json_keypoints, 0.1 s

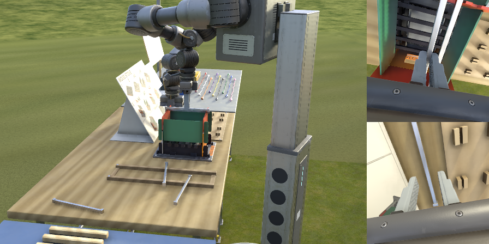R 525 -175 52, 0 0 -100, -93 -36 0, 34. L 337 14 191, 0 0 -100, 36 -93 0, 7. Base. Camera -553 1608 708, 47 -83 -31, -87 -50 1
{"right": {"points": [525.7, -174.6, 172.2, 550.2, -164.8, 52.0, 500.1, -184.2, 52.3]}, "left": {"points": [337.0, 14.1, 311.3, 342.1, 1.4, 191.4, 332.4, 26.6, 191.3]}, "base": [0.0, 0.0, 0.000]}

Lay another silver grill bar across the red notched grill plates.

{"right": {"points": [525.7, -174.4, 172.2, 550.2, -164.7, 52.1, 500.1, -184.0, 52.3]}, "left": {"points": [337.8, 14.5, 300.2, 341.9, 5.0, 180.2, 334.7, 23.7, 180.2]}}
